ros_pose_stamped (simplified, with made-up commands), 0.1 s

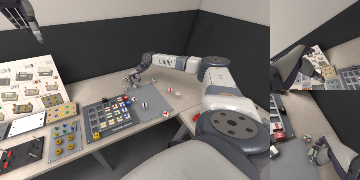R 580 -407 890, -19 5 -98, 90 40 -16, 28, tips 15 25 124, 24 68 125, 6 68 126, -10 40 66, -22 39 60. L 624 -30 1295, 0 0 -100, -100 0 0, 96, tips 15 12 123, 21 -106 124, 4 -106 125, -13 -107 122, -28 -104 102. Base. Camera 114 -49 1429, 56 -42 -71, -61 -79 0
right_pose: {position: {x: 0.5801, y: -0.4068, z: 0.8904}, orientation: {x: -0.547, y: -0.831, z: 0.032, w: 0.095}}
right_gripper: {position: 0.0279}
right_thumb: {thumb_x: 0.0155, thumb_y: 0.0252, thumb_z: 0.1242}
right_index: {index_x: 0.0238, index_y: 0.0679, index_z: 0.1254}
right_middle: {middle_x: 0.0060, middle_y: 0.0682, middle_z: 0.1256}
right_ring: {ring_x: -0.0095, ring_y: 0.0399, ring_z: 0.0660}
right_little: {little_x: -0.0216, little_y: 0.0387, little_z: 0.0596}
left_pose: {position: {x: 0.6243, y: -0.0303, z: 1.2945}, orientation: {x: 0.707, y: -0.707, z: 0.000, w: 0.000}}
left_gripper: {position: 0.0960}
left_thumb: {thumb_x: 0.0151, thumb_y: 0.0120, thumb_z: 0.1231}
left_index: {index_x: 0.0211, index_y: -0.1057, index_z: 0.1242}
left_middle: {middle_x: 0.0040, middle_y: -0.1062, middle_z: 0.1253}
left_ring: {ring_x: -0.0125, ring_y: -0.1069, ring_z: 0.1215}
left_little: {little_x: -0.0281, little_y: -0.1044, little_z: 0.1022}
base: {forward: 0.0000, left: 0.0000, turn_left: 0.000}

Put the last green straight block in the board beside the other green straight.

right_pose: {position: {x: 0.5802, y: -0.4067, z: 0.8874}, orientation: {x: -0.547, y: -0.831, z: 0.029, w: 0.095}}
right_gripper: {position: 0.0202}
right_thumb: {thumb_x: 0.0153, thumb_y: 0.0264, thumb_z: 0.1235}
right_index: {index_x: 0.0238, index_y: 0.0629, index_z: 0.1254}
right_middle: {middle_x: 0.0060, middle_y: 0.0622, middle_z: 0.1256}
right_ring: {ring_x: -0.0095, ring_y: 0.0400, ring_z: 0.0665}
right_little: {little_x: -0.0215, little_y: 0.0385, little_z: 0.0597}
left_pose: {position: {x: 0.6243, y: -0.0303, z: 1.2946}, orientation: {x: 0.707, y: -0.707, z: 0.000, w: 0.000}}
base: {forward: 0.0000, left: 0.0001, turn_left: 0.000}
